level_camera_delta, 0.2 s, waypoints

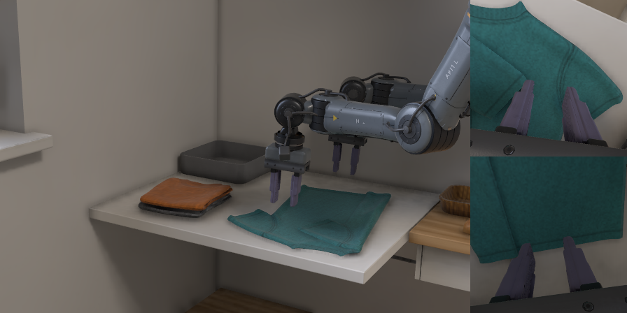R 300 520 1850, -5 100 2, -93 -5 36, 36. L 121 520 1582, -5 100 1, -93 -5 36, 36. Base. Camera 603, 0 26 97, 100 -1 0

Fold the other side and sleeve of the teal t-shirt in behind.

R489501501498500495500 L484501512499500496501 B500500500
